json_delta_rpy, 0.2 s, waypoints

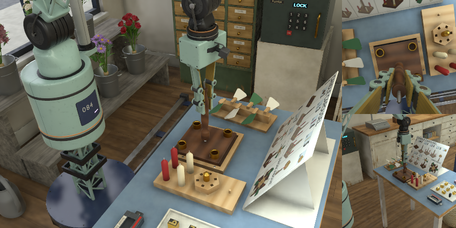R 696 -23 1022, 0 0 -100, -29 -96 0, 24. Camera 1117 -873 1666, -44 68 -58, 86 50 -7

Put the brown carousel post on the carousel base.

{"arm": {"position": {"x": 0.0, "y": 0.0, "z": -5.0}, "grip": 0.08}}
